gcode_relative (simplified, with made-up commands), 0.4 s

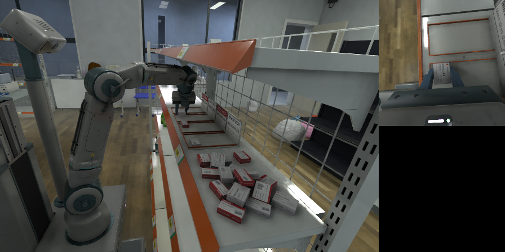R 461 339 990, 0 49 -87, 100 0 0, 39. Base. Camera 290 -561 1280, 22 90 -38, 98 -21 5

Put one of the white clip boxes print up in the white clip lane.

G91 G1 X0.1 Y0.6 Z-12.8 A0.0 B0.0 C0.0 S30.9
